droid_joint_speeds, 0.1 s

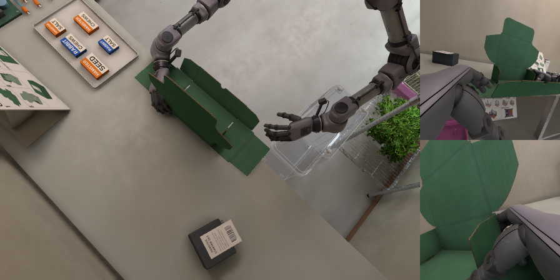R joints 16 -1 79 73 -47 -19, 608 -49 880, 16 89 -43, 94 0 35, 82, tips 22 -17 122, 24 81 126, 5 80 125, -14 87 122, -25 30 75. L joints -23 50 111 119 -28 -27, 402 274 888, 16 -81 -57, -95 3 -31, 83, tips 15 2 124, 25 -96 126, 5 -96 126, -15 -96 122, -37 -91 108. Torso joints 477. Base. Camera 975 252 1961, -31 -10 -95, -64 76 13

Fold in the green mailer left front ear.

[0.01, -0.03, -0.03, 0.00, 0.01, -0.02, 0.13, 0.000, 0.000, 0.000, 0.000, 0.000, 0.000, 0.000, 0.000, 0.000, 0.000, 0.000, 0.000, 0.000, 0.000, 0.000, 0.12, -0.64, 0.28, -1.41, -0.15, 0.97, 0.13, 0.000, 0.000, 0.000, 0.000, 0.000, 0.000, 0.000, 0.000, 0.000, 0.000, 0.000, 0.000, 0.000, 0.000, 0.000, 0.001, 0.000, 0.000, 0.00]
